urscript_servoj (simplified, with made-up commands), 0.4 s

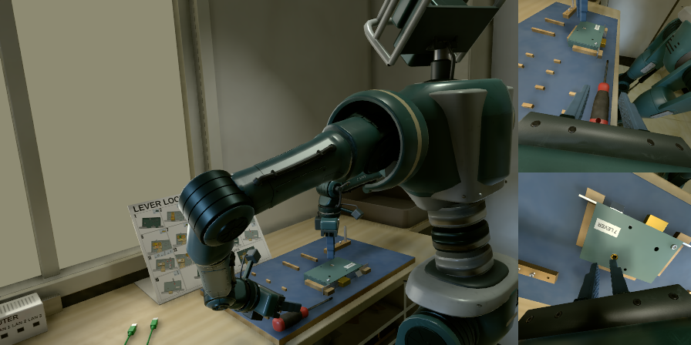R joints 63 23 -92 103 -118 83 46, 373 -42 74, 1 0 -100, -58 82 -1, 19. L joints 30 81 -83 104 -25 46 -129, 258 255 77, 0 -87 -49, -100 0 0, 50. Torso joints 487. Base. Camera -350 806 550, 76 -62 -19, -64 -77 -7
right: servoj([1.0929, 0.4036, -1.6111, 1.7910, -2.0653, 1.4548, 0.8098])
right: rq_move(212)
left: servoj([0.5314, 1.4206, -1.4563, 1.8137, -0.4442, 0.8019, -2.2491])
left: rq_move(140)
set_torso([0.487])
set_base([0.000, 0.000, 0.0000])

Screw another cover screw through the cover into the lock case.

right: servoj([1.1919, 0.5383, -1.6762, 1.7393, -1.9607, 1.3414, -0.0274])
